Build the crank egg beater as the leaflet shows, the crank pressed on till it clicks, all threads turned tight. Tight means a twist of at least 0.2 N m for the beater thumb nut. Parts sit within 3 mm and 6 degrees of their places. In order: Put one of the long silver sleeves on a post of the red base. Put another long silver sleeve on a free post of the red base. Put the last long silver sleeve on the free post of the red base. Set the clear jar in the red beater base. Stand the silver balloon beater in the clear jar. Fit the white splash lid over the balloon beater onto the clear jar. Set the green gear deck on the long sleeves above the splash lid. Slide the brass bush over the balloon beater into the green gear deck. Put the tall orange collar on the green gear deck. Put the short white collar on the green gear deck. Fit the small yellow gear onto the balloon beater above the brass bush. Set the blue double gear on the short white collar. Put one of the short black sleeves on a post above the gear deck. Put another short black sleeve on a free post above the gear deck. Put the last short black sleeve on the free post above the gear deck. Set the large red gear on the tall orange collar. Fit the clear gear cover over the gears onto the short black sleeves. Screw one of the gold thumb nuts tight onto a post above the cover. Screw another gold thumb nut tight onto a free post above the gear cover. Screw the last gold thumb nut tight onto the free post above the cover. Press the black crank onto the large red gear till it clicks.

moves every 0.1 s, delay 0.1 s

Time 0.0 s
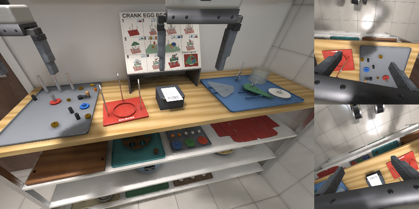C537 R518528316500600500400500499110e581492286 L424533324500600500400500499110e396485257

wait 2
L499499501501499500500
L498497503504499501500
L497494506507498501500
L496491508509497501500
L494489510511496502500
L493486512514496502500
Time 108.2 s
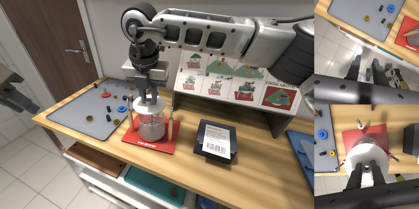C537 R495562335504599516597500477022e561516302 L424551310505594534599500485027e373527247

R502507510
R501507503
R500507500
R500506500
hold
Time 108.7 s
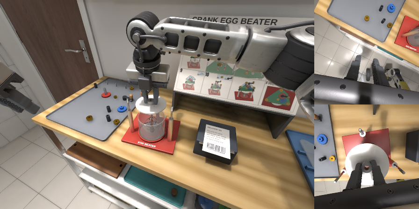C537 R496566338504599516597500477022e560519303 L424551310505594534599500485027e373527247

R500501500
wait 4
R500500499
hold
hold
hold
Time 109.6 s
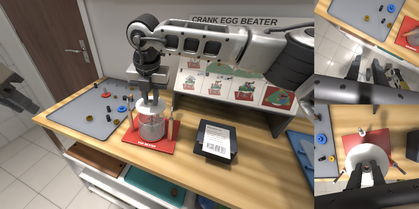C537 R496567338504599516597500477022e561519303 L424551310505594534599500485027e373527247

R500506500
R500514500
R500520500
R500522500
R500518500
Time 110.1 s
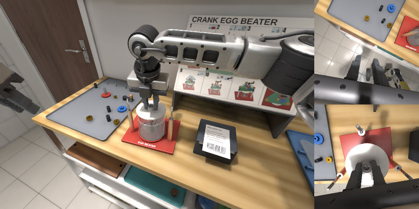C537 R496573338504599516597500477022e561522303 L424551310505594534599500485027e373527247

R500513500
R500509500
R500508500
hold
hold
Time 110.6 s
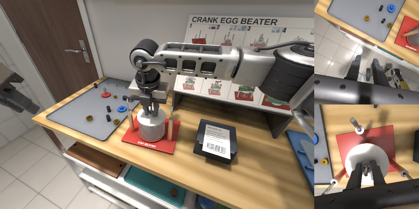C537 R496579338504599516597500477022e561525304 L424551310505594534599500485027e373527247

hold
R500501500500500500513
hold
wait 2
R500494500
R500485500
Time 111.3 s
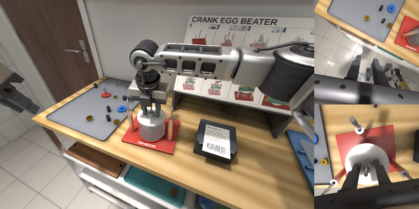C537 R496580338504599516597500477035e561525304 L424551310505594534599500485027e373527247

R500472500
R500460500
R504454498500499500489
R511456494500497500500
R523468489500494500500
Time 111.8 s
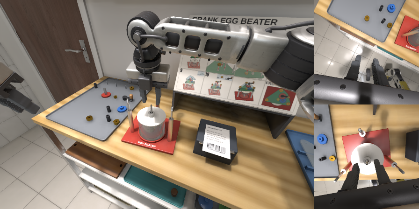C537 R497561338504599516598500478024e563515302 L424551310505594534599500485027e373527247

R537486483500491500500
R546500479500489500500
R549505477500489500500
R549505476500489500500
R548505476500488499500
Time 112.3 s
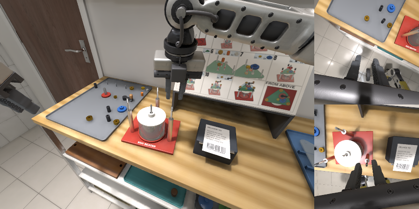C537 R516556329501598518600500494024e583516297 L424551310505594533599500485027e373527247

R548505477500488499500
R548505477500489500500
R549505477500489500500e546509461
R549505476499488500500
R548504477499488500500
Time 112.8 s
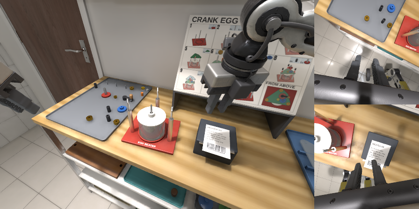C537 R542558316497598519599500515024e609521280 L424551310506594533599500485027e373528247

R548504478500489499500
R549505478500489499500
R549506479500488500500
R549507480500488500500
R550507482500488500500
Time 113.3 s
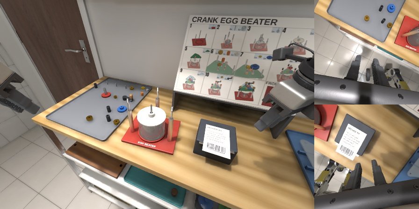C537 R571561303492598518592500539024e628530246 L424551310506594533599500485027e373527247

R550508483500488500500
R550509484500489499500
R550509485500489499500
R551510487500488500500e497509463 Le500499500
R551511488500488500500e496508469
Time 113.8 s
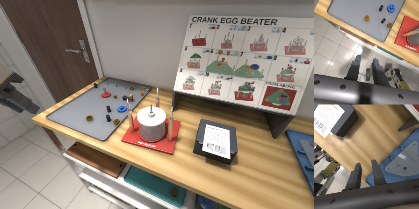C537 R595565295489598516583500555024e630533223 L424551310505594534599500485027e373527247

R551511489501488500500e495506476
R551511489501488500500e496503481
R551511489500488499500e497502488
R551511489500488499500e498502493
R551511489500488500500e499501497
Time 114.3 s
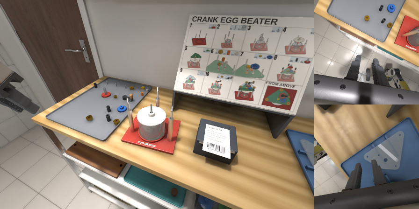C537 R626571287485598514567500574024e628536210 L424550310505594534599500485027e373527247

R551511489500489500500e500499500
R551511489500489499500e502498507
R551511489501488499500e503499511
R551511490501488500500
R549512490500488500500
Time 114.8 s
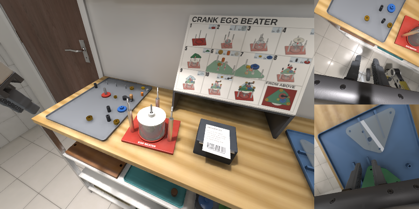C537 R651577282481598511552500585024e628536212 L424551310505594533599500485027e373527246

R545513491500489499500
R533515494500492499500
R517517497
R506514500
R501507501
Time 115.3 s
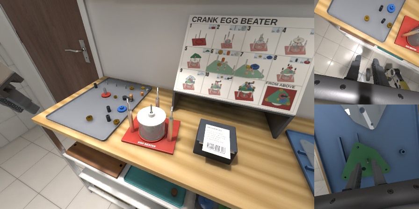C537 R670584277479597508538500592024e630534222 L424551310505594534599500485027e373527246

hold
hold
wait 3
R500500501
R500500502
hold
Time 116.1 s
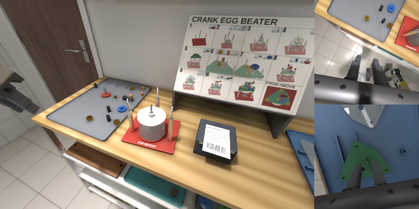C537 R671586277480598508538500592024e630534222 L424551310505594534599500485027e373527247

hold
hold
R499507498500498500500
R498514498500497499500
R499519498
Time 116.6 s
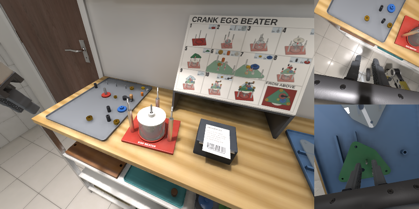C537 R670588277480598508537500593024e630534223 L424551310505594534599500485027e373527246

R500520499
R500518500
R500515500500499500500
R500508500
hold
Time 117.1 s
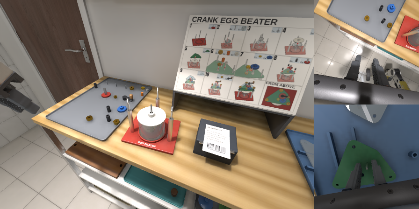C537 R670598277480598508535500594024e630535222 L424551310505594534599500485027e373527246

R500500500
R500500500500500500476
hold
hold
hold
hold
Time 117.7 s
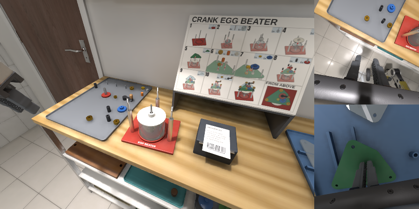C537 R670598277480598508535500594005e630535223 L424551310505594534599500485027e373527247

hold
R500494500
R500487500
R500485500
R499487500
R500492500
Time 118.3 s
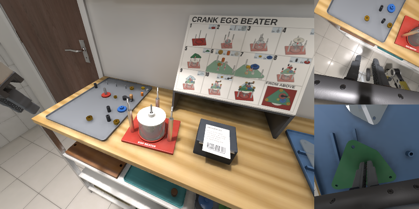C537 R670593277480598508535500594005e630534222 L424551310505594534599500485027e373527247

hold
R500499500
hold
R498499501500501500500
R488496505500504499500e498504492
R477493510500507499500
